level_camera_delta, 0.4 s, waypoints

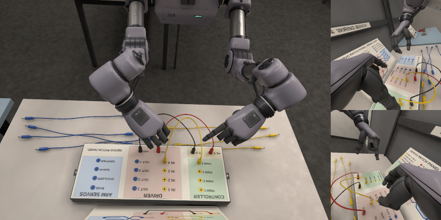R 1 584 367, 21 96 18, 71 -2 -71, 31, tips 15 24 124, 23 70 126, 5 70 125, -13 70 121, -33 71 109. L 188 586 368, -38 92 11, 69 20 69, 70, tips 15 12 123, 26 -102 126, 5 -43 75, -11 -40 67, -27 -37 62. Base. Camera 839, 3 79 61, 100 -4 0

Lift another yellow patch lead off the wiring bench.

R500500500499500499501t500500500i500499500m500499500r500499500l500500500 L500500500499500501499t500500500i501496499m500500499r500500499l500499497 B467496500
